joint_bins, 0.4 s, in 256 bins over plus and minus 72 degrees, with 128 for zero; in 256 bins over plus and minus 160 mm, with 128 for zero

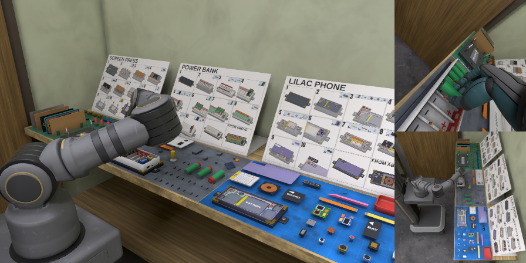R joints 45 71 85 105 -52 48 -39, 453 200 44, 5 0 -100, 5 100 0, 13, tips 13 25 104, 18 50 105, 3 52 105. Torso joints 488. Base. Camera -184 -594 494, 74 57 -37, 60 -80 -2

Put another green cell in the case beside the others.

128 127 128 129 128 127 130 51 128 122 129 128 134 129 128 130 128 128 128 128 128
